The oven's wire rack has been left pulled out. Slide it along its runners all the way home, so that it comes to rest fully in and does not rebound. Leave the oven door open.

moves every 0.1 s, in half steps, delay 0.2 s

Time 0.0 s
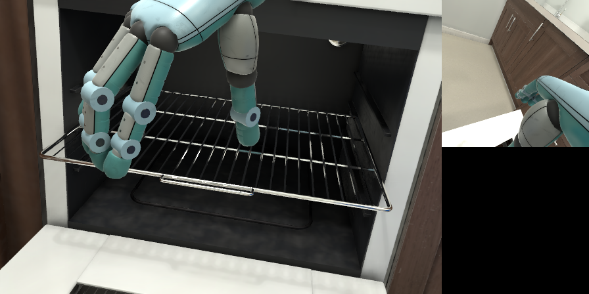C523 R493537343500600500419500441114t518487647i525624648m505625649r485625645l467623622e567408300

hold
R500500509500508500500
R500502521500518500500
R497508537500532500500
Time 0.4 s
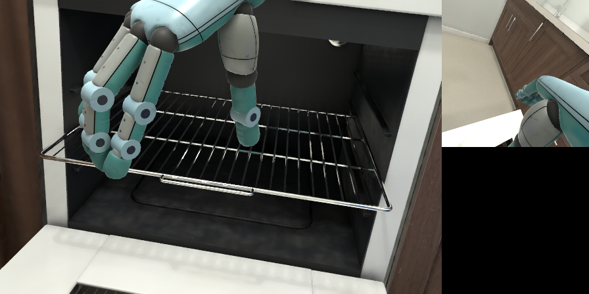C523 R493537343500600500419500441114t518487647i525624648m505625649r485625645l467623622e567408300

R497518551500546500500
R495532559500558500500
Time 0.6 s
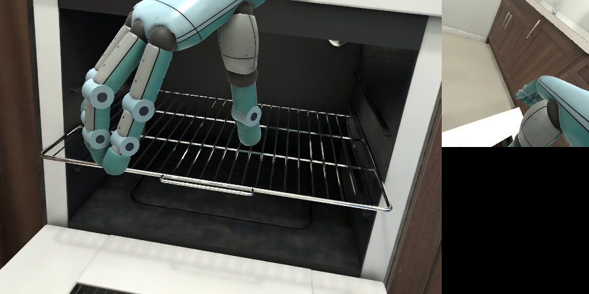C523 R493537345500600500415500448114t518487647i525624648m505625649r485625645l467623622e567409300

R496544564500568500500
R494554563502574501500
